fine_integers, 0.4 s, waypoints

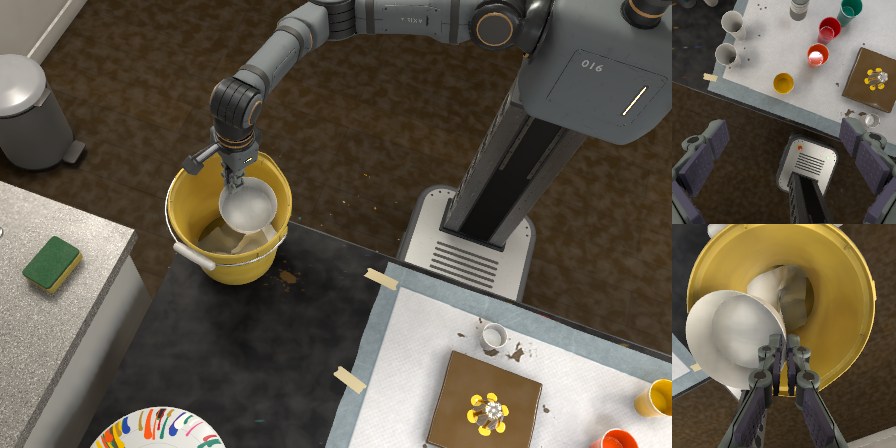R 448 -578 285, 8 -5 -100, -52 -86 1, 4. L 388 330 458, 39 14 -91, 35 -94 1, 106. Camera 983 -284 1346, -44 -7 -89, -33 94 9
44826,-57784,28497,29944,-8362,1357,375,38822,33013,45792,-29519,-5407,-6475,10600

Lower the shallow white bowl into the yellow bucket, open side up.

43787,-60295,14546,29725,-9037,1371,0,38835,33010,45784,-29521,-5411,-6485,10600
